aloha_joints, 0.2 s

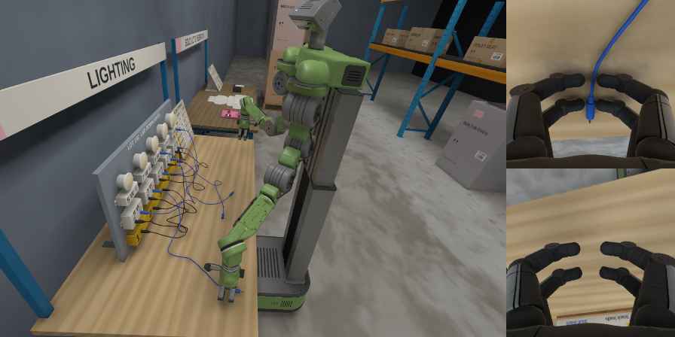R joints 56 -33 72 66 132 131 -4, 272 -484 918, 0 0 -100, 18 98 0, 22, tips 18 -19 131, 18 19 131, -18 19 131, -18 -20 131. L joints 57 -19 67 29 27 -91 52, 290 517 777, 0 1 -100, -14 -99 -1, 13, tips 19 14 130, 18 -15 130, -18 -15 130, -18 15 130. Torso joints 795. Base. Camera 289 1011 1636, -6 -84 -54, -100 1 10
[0.990, -0.334, 1.162, 0.505, 0.465, -1.582, 0.908, 0.10, 0.019, 0.014, 0.130, 0.018, -0.015, 0.130, -0.018, -0.015, 0.130, -0.018, 0.015, 0.130, 0.986, -0.583, 1.248, 1.150, 2.312, 2.288, -0.068, 0.18, 0.018, -0.019, 0.131, 0.018, 0.019, 0.131, -0.018, 0.019, 0.131, -0.018, -0.020, 0.131, 0.795, 0.000, 0.000, 0.000]

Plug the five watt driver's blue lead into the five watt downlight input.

[0.990, -0.332, 1.157, 0.503, 0.464, -1.580, 0.908, 0.06, 0.019, 0.012, 0.131, 0.018, -0.011, 0.130, -0.018, -0.011, 0.130, -0.018, 0.011, 0.131, 0.985, -0.583, 1.249, 1.151, 2.311, 2.289, -0.067, 0.18, 0.018, -0.020, 0.131, 0.018, 0.019, 0.131, -0.018, 0.020, 0.131, -0.018, -0.019, 0.131, 0.795, 0.000, 0.000, 0.000]
